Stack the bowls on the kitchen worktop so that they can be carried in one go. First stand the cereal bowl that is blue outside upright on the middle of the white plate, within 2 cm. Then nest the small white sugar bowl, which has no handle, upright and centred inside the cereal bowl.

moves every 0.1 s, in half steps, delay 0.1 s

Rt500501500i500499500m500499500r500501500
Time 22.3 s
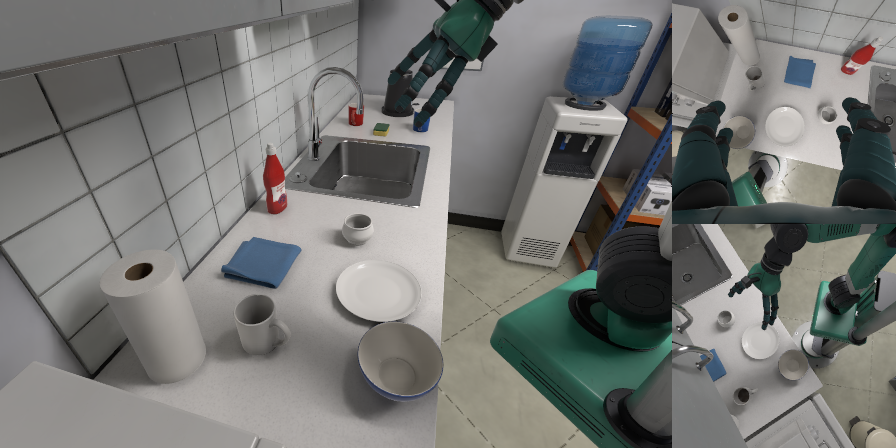C535 R525533397441580504504498600126t518426647i518574647m482574647r482426647e625494353

R503516494496502499500t500512500i500488500m500488500r500512500
R505540486487504496500
R506564476478504494500t500510499i500489499m500489499r500511499
R508582470474506493500t500507499i500490499m500490499r500510499
R511592467470508492500t500506500i500489500m500489500r500511500
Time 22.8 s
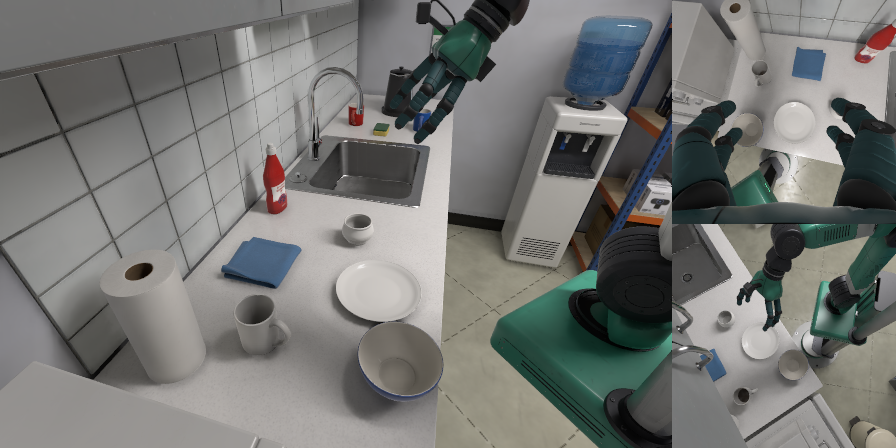C535 R526543393443582497507508599105t518439647i518560647m482560647r482440647e625494353

R514598464468508490500t500506500i500488500m500488500r500512500
R517602464467508489500t500506500i500488500m500488500r500512500
R517604464467508489500t500507500i500488500m500488500r500512500
R517604467467510489500t500508500i500488500m500488500r500512500
R517604467468508487500t500509500i500488500m500488500r500512500
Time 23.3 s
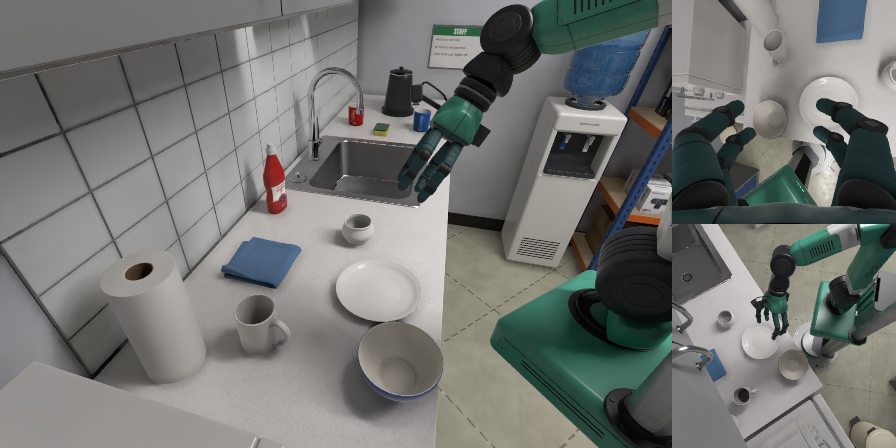C535 R530566385449583479515533593080t518448646i518544647m482544647r482456647e621493355

R517604467468508487500t500509500i500488500m500488500r500512500
R518604468468508487500t500509500i500495500m500495500r500505500
R520604469470508486500t500512500i500495500m500495500r500505500
R521604468468508485500t500512500i500497500m500497500r500503500
R520600472471508484500t500502500i500494499m500494499r500506499
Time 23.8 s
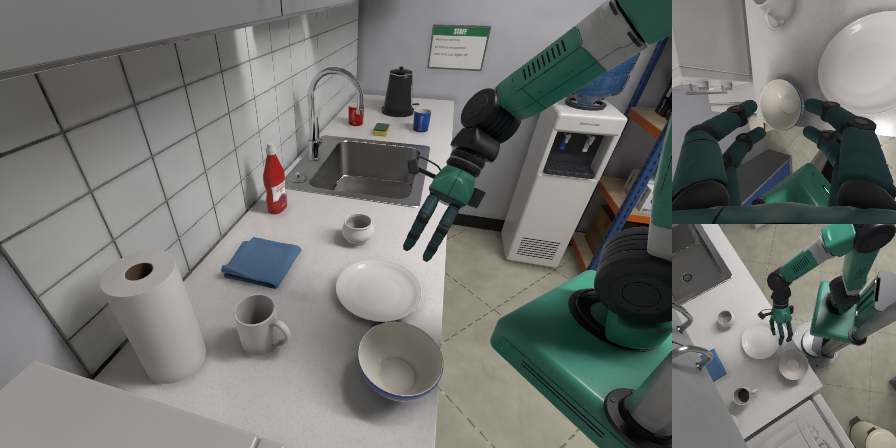C535 R535596374456579457528557577049t518465647i518531647m482531647r482469647e608495365

R519594474472508486500t500510498i500480495m500480495r500520495
R517580478477508487500t500505499i500494499m500494499r500506499
R513564482482506490500t500514497i500486496m500486496r500514496
R511542488487504494500t500498501i500510502m500510502r500490502
R505520494i500510502m500510502r500490502
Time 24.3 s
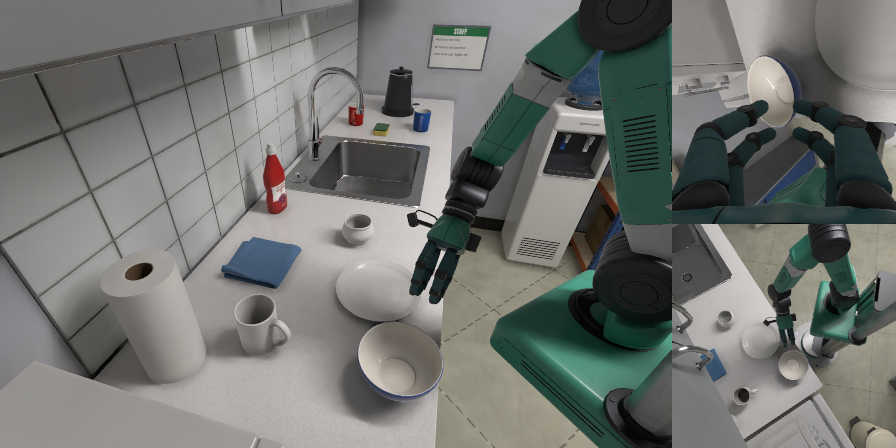C535 R539615368461574444539568562026t518476645i518518644m482518644r482482644e589502382

Rt500494502r500488503
hold
hold
R492524490
R483548480
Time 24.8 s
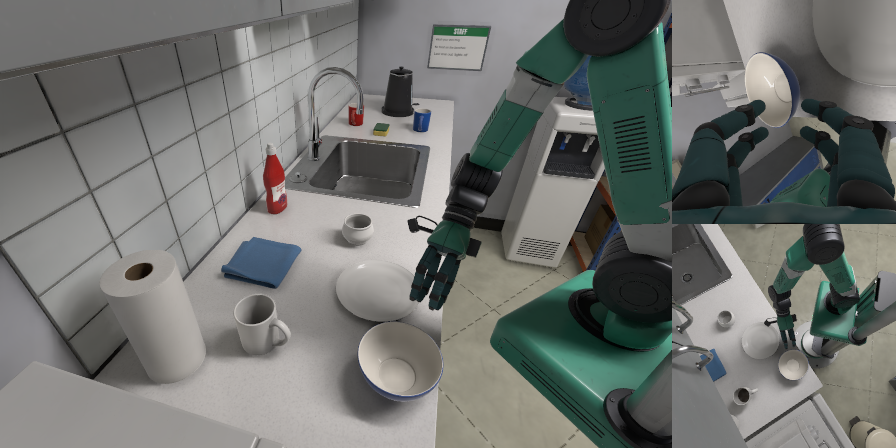C535 R540618368461572443540569560039t518472647i518527646m482527646r482472647e587503384

R476566470
R477566469
R483558471
R488544478
R492526488
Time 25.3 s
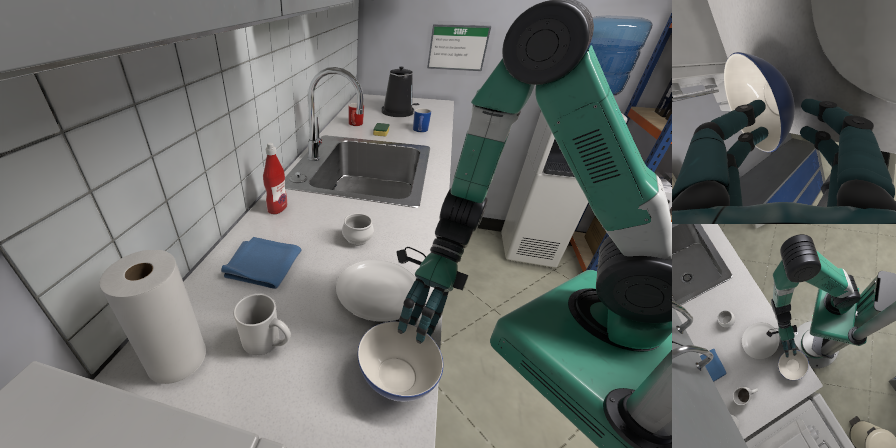C535 R535634360462572442540569560039t518472647i518527646m482527646r482472647e571513389

hold
hold
hold
R500500500
Rt500505500i500496500m500496500r500505500
hold
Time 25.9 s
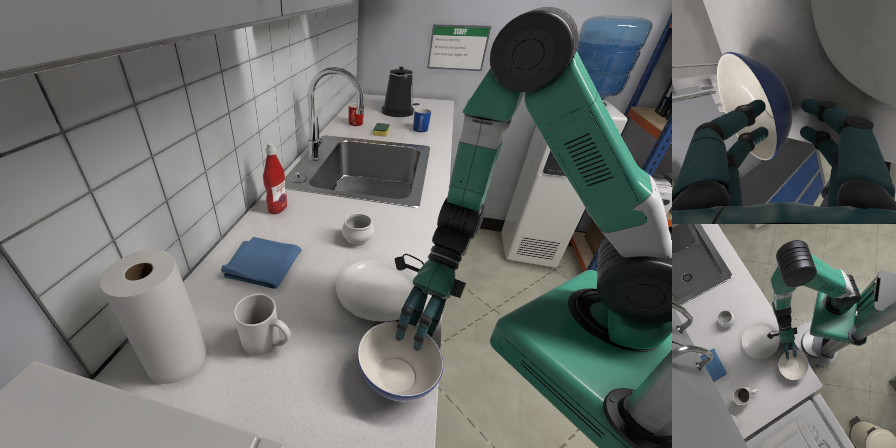C535 R534636359462572443540569560039t518472647i518527646m482527646r482472647e567516390

Rt500505500r500505500
Rt500505500i500496500m500496500r500505500
Rt500505500i500496500m500496500r500505500
Rt500505500i500496500m500496500r500505500
Rt500505500i500496500m500496500r500505500
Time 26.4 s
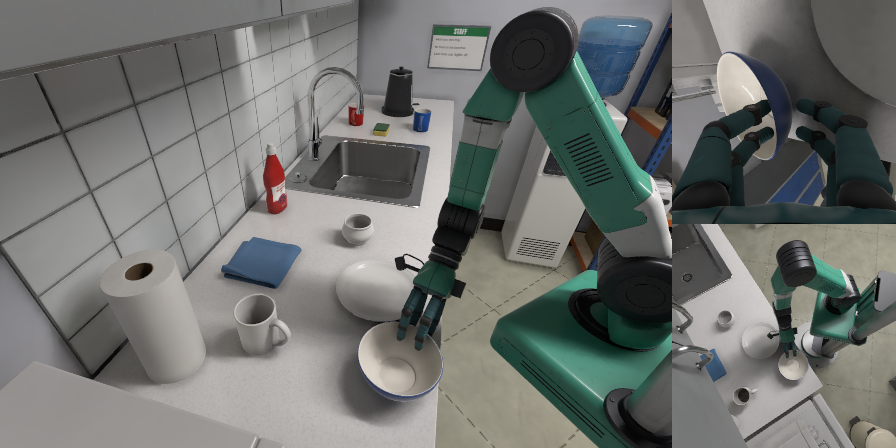C535 R534636359462572443540569560026t518480647i518522646m482522646r482479647e567516390

Rt500505500i500496500m500496500r500505500
Rt500505500i500496500m500496500r500505500
Rt500505500i500496500m500496500r500505500
Rt500505500i500496500m500496500r500505500
Rt500505500i500496500m500496500r500505500
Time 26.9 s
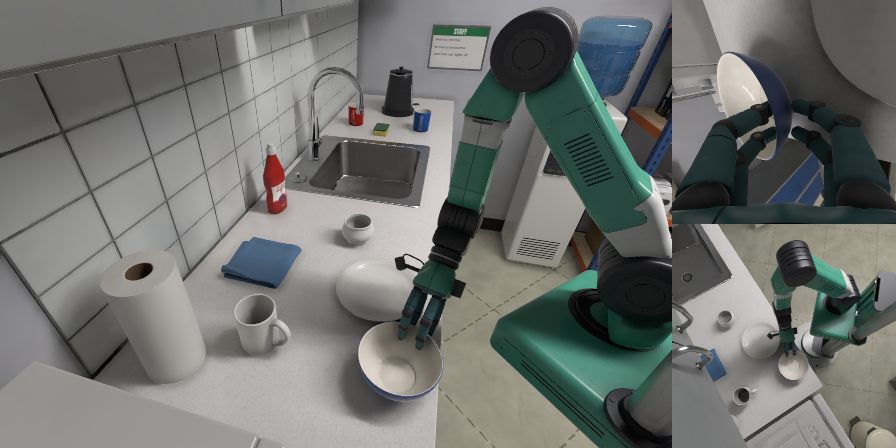C535 R534636359462572443540569560012t518488647i518516646m482516646r482486647e567516390

Rt500505500i500496500m500496500r500505500
Rt500505500i500496500m500496500r500505500
Rt500500499i500496500m500501500r500505500
Rt500505497i500494497m500493497r500507497
Rt500515492i500480490m500480490r500519489
Rt500523488i500470483m500469483r500529481
